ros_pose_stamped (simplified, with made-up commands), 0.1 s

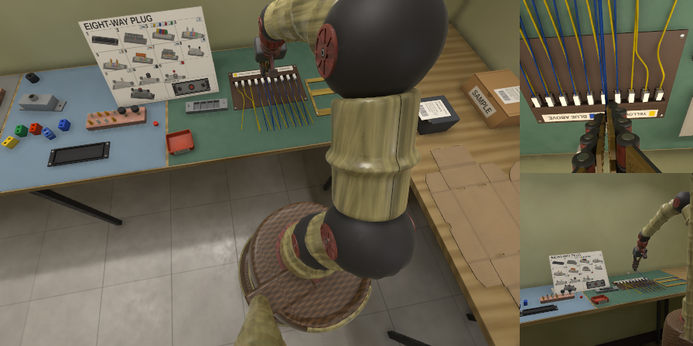R 630 -185 144, 44 -16 -88, 33 95 -1, 1. Base. Camera 29 161 736, 37 -20 -91, -47 -88 0
pose: {position: {x: 0.6297, y: -0.1848, z: 0.1439}, orientation: {x: 0.160, y: 0.957, z: -0.043, w: 0.239}}
gripper: {position: 0.0010}
base: {forward: 0.0000, left: 0.0000, turn_left: 0.000}

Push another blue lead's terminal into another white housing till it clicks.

pose: {position: {x: 0.6474, y: -0.1492, z: 0.1130}, orientation: {x: 0.159, y: 0.957, z: -0.039, w: 0.239}}
gripper: {position: 0.0000}
base: {forward: 0.0001, left: -0.0001, turn_left: 0.000}
